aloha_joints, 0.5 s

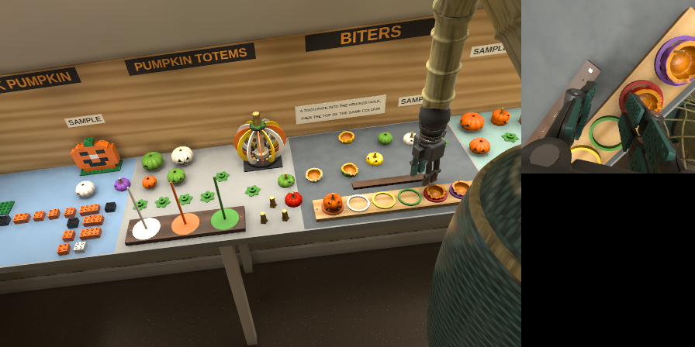R joints 135 9 -15 129 37 -7 47, 529 -370 67, 0 -1 -100, -99 17 0, 42. Torso joints 689. Base. Camera -64 557 1054, 65 -37 -67, -58 -81 -12
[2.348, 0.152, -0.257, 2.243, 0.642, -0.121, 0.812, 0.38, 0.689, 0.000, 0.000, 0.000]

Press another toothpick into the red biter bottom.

[2.294, 0.082, -0.275, 2.108, 0.653, -0.242, 0.856, 0.14, 0.689, 0.000, 0.000, 0.000]
